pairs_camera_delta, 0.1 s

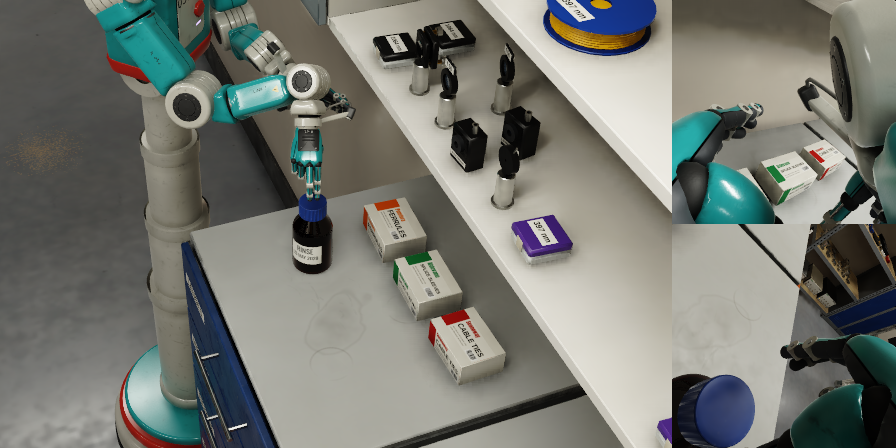R -37 -71 1830, -2 74 67, 0 67 -74, 63, tips 10 -8 81, 16 69 82, 4 70 83, -6 26 44, -14 26 39. L -37 -188 1857, 4 84 -54, -100 1 -5, 63, tips 10 25 70, 13 -89 70, 3 -88 71, -8 -88 68, -20 -83 55. Camera 1362, 2 -74 -67

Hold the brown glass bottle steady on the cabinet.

R: position x=+0 y=+0 z=-1 thumb thumb_x=+0 thumb_y=+0 thumb_z=+0 middle middle_x=-1 middle_y=+0 middle_z=+0 ring ring_x=+0 ring_y=+0 ring_z=+0 little little_x=+0 little_y=+0 little_z=+0 | L: position x=+0 y=+7 z=+6 thumb thumb_x=+0 thumb_y=+0 thumb_z=+0 index index_x=+0 index_y=+0 index_z=-2 middle middle_x=+0 middle_y=+0 middle_z=+0 ring ring_x=+0 ring_y=+0 ring_z=+0 little little_x=+0 little_y=-1 little_z=-1
